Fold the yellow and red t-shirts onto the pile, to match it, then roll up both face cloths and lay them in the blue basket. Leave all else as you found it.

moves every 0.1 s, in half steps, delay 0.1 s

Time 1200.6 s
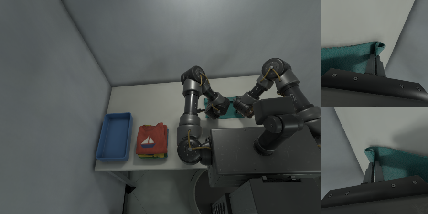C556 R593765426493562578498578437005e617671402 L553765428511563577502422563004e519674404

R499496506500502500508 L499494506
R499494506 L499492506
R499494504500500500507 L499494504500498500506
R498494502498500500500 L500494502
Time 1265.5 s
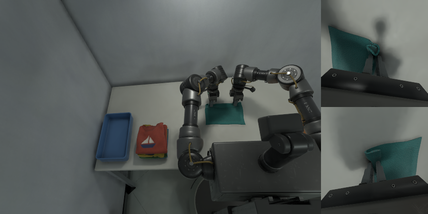C556 R593768419499598479497479402011e630674390 L553768421500598478503522598011e517675391

R501510496496500499500 L495508497496500501495
R502510498
L496510501
L496510501500500502500
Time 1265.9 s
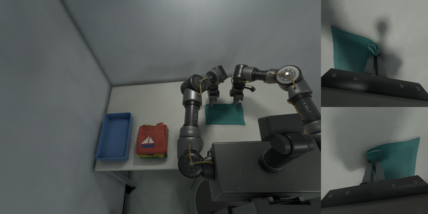C556 R593768418499597476496476403008e628674390 L553768420500597476503524597007e518675391

hold
hold
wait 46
R502504498500498500500 L494504499
R501498496 L494498499
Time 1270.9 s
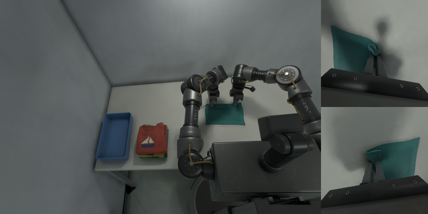C556 R593768418499597476496476403009e628674390 L553768420500597476503524597007e518675391

R501494494 L493494497
R501492494 L493492495500500502500
R503490493506500499500 L492492491507500503500
R502488491514500499500 L496490491515500501500
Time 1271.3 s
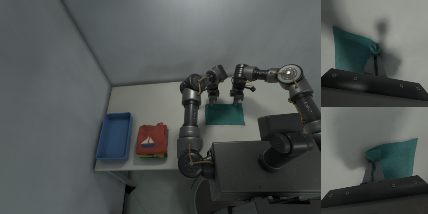C556 R592766417499597476497476403007e630672390 L553766420500597476503524597006e517674391

R502490489520500500500 L498490488520500500500
R501492487522500499500 L498490488522500499500
R501494487527500501500 L498494490526500499500e458476497
R500496492531500500500 L498498492530500498500e460478496
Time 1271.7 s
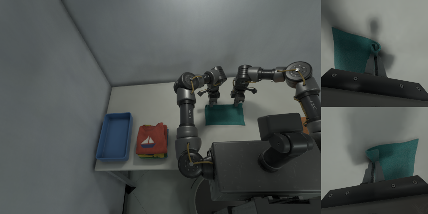C556 R593764416500599488497488401007e637669389 L552764418500599488503512599006e508670391

R501498494533500501500 L498498492532500497500e460484496
R501498494533500501500 L499496494534500497500
R501498494533500501500 L499498494534500497500
R501498494535498501500e511486496 L499498494534500497500
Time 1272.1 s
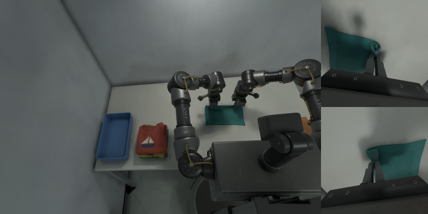C556 R593764414499600506497506400007e644666389 L552764416501600506503494600006e500667390

R501498494535498501500 L499500494534502497500
R501500494535498501500 L499500494534502497500
R499502494533498503500 L499502494536502495500
R501504494533498503500 L499502496534502495500
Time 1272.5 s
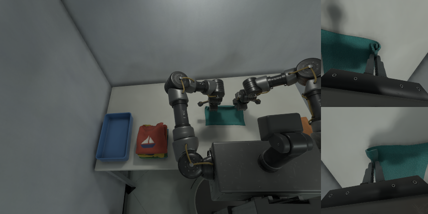C556 R593763413498595532498532405007e645665388 L552763415504595532503468595006e497666390

R501504496533500503500 L499504496534502495500
R501504496531500502500 L499504496532500497500e528510504
R499502496520498500500 L499504496522500497500
R502500498510498500500
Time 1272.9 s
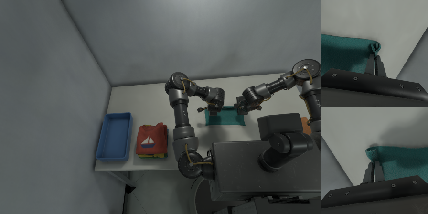C556 R592764412495585552497552415007e642667389 L552764414507585552502448585006e499668390

hold
hold
hold
R502500500512502499500 L500500498512500499500
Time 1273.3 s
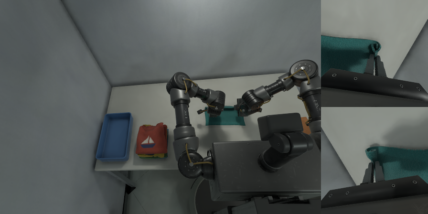C556 R593764412495583556498556417007e641667389 L552764414508583556502444583006e500669390

R502500498524502499500 L499498496526502499500
R501500494533500499500e420508500 L499500494535502499500
R499500494533498501500e401504494 L501498494533502499500
R499500494527498501500 L500500492526500499500e583506497
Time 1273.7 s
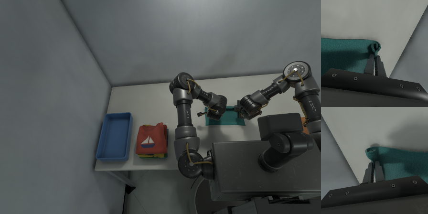C556 R593764411495575566498566425007e633669389 L552764413510574566502433575006e505671391

R500502492518500500500e407504487 L501500494518500498500e580500493
R500502490514502499500e411504484 L501502496512500499500
R500502490512502498500e412506480 L501502496508500500500
R498504490508500498500e433506481 L499504494
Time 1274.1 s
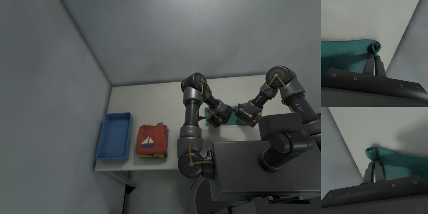C556 R593764410494564577498577436007e615669387 L553764412511564576502424565005e520672390

R500502492e452500484 L499504494e516518499
R500504492e471500490 L499504494e507520503
R500504492 L499504496
hold
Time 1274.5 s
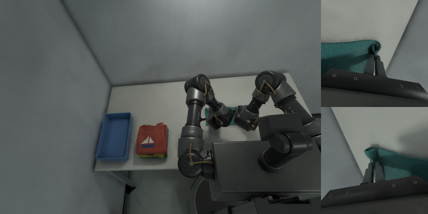C556 R592765408494561579498579439007e604670384 L552764411511563577502422563005e523674390

hold
hold
R502500500497504507500 L500500500500498498500e510498498
R504498499497506513500 Le513488495
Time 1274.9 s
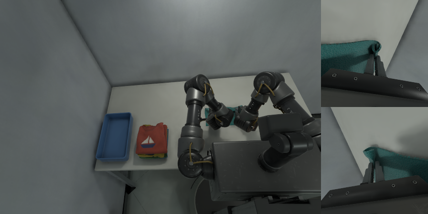C556 R592765408494561579498579439007e603670383 L552765411511563577502422563005e523675390

R504498499497506517500 L500500498499498496500e513482495
R504498499497506517500 L498500498497498496500e507484496
R502498498495506517500 L497500496497498496500e507484496
R502500498495506515500 L498502498497498496500e507488496
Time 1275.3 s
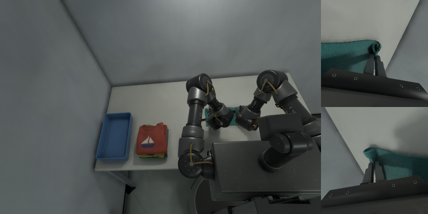C556 R593764408491562578488577437007e607669385 L552764410512563577500423563005e525672389

R502500498496504511500 L500502498e513488495
R503500493499504504500 L500502498e517490494
R501502487 L497502495e519496494
R499502486500502498500 L497502495
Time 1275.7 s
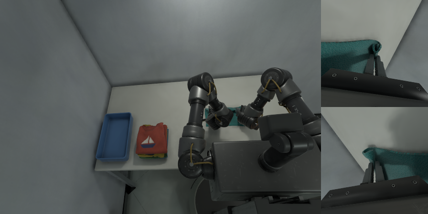C556 R593765407488563577480574436007e611669386 L553765410512564576498423564005e527669389

hold
hold
R502502500 L498502500
hold
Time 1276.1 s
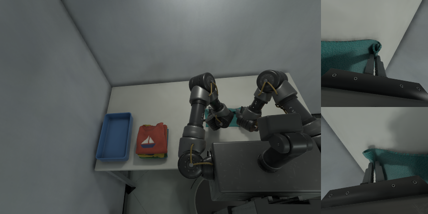C556 R593765405489563577480574436007e607670384 L552765409513564576498423564005e529669388

hold
hold
R503496504500500498505 L497500505500498500510
R504494507500498498508 L497496507498498500509
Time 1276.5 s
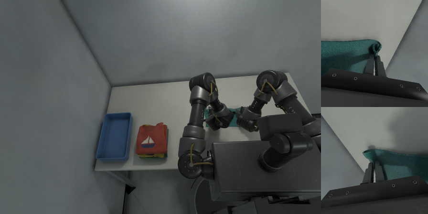C556 R593765405489563577480574436007e606670384 L552765409513564576498423564005e529669388

R502492508 L495494507
R501492504498498498511 L495494507498500500512
R500492500 L499494504
R502492500498498498500 L500494500498500498508
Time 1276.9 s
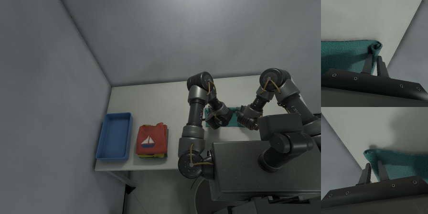C556 R593764406489564576482574436022e610668385 L552764410512564576498424565014e525668389

R500496492493498497500 L500496490492500500500
R501498484487496495500 L498498482486500501500
R499498476483496495500 L499498476484500499500
R499496476483494495503 L499496476482500500500
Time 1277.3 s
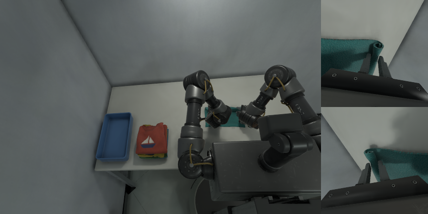C556 R593763405489567573484571432022e615665386 L552763409512568572498427569022e521666389

R498492482480494492500 L501490484478500503503e445482501
R500486492476496491504 L500484492477500507500e433486502
R500480498474496491500 L501480496475500507500
R502478498474496491500 L500480498473500508500
